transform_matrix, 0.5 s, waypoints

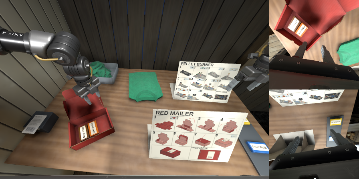R 479 -537 292, 0 0 -100, 5 -100 0, 104. L 460 221 231, 1 0 -100, 82 -57 1, 50. Base. Head 0 48. Camera 130 -2 665, 67 0 -74, 0 -100 0
right matrix: 0.999 0.047 -0.003 0.479 0.047 -0.999 0.001 -0.537 -0.003 -0.001 -1.000 0.292; gripper: 0.104
left matrix: 0.571 0.821 0.006 0.460 0.821 -0.571 -0.002 0.221 0.002 0.006 -1.000 0.231; gripper: 0.050
base: 0.000 0.000 0.000
head: 0.000 0.831

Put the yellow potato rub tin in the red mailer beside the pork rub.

right matrix: 0.999 0.048 -0.003 0.480 0.048 -0.999 -0.001 -0.535 -0.003 0.001 -1.000 0.293
left matrix: 0.571 0.821 0.007 0.460 0.821 -0.571 -0.004 0.222 0.001 0.008 -1.000 0.231
base: 0.000 0.000 -0.130
